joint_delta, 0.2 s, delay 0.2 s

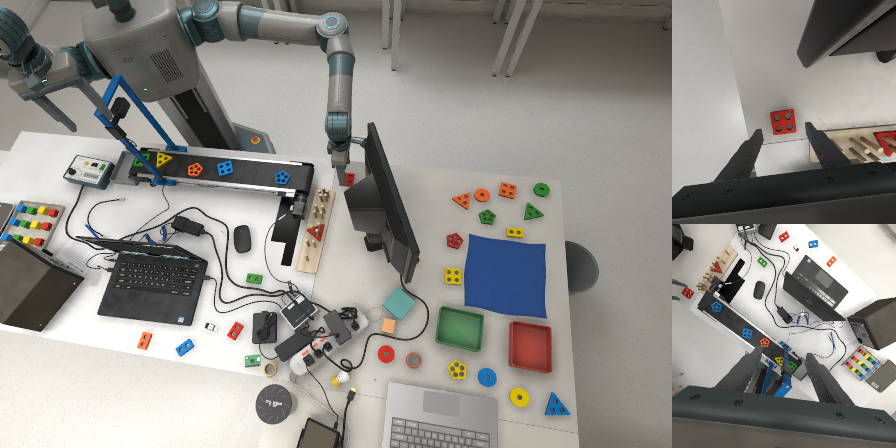R joints 142 21 -104 77 -44 106 -123, 528 -108 545, 0 0 -100, 0 -100 0, 80. L joints 89 61 -96 85 -90 83 -96, 632 491 61, 1 0 -100, 87 -50 1, 78. Torso joints 595. Base. Camera 1360 297 1265, -41 7 -91, 35 93 -9

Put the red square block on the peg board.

L493499499491497493492500 B500500500
